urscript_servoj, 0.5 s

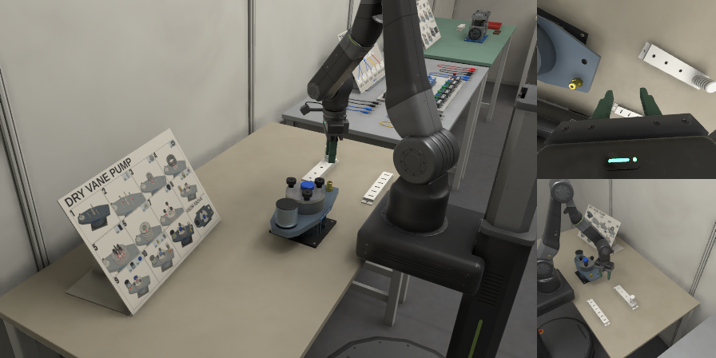R joints 17 30 114 1 37 -49, 368 -161 139, 0 1 -100, 51 -86 -1, 48. Torso joints 525. Base. Camera -133 1116 799, 43 -76 -48, -87 -50 1
servoj([0.2988, 0.5185, 1.9899, 0.0168, 0.6379, -0.8519])
rq_move(145)
set_torso([0.525])
set_base([0.000, 0.000, 0.0000])

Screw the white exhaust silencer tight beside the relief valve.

servoj([0.5370, 0.7365, 1.6465, -0.0020, 0.7616, -1.7930])
set_base([0.000, 0.000, -0.0002])
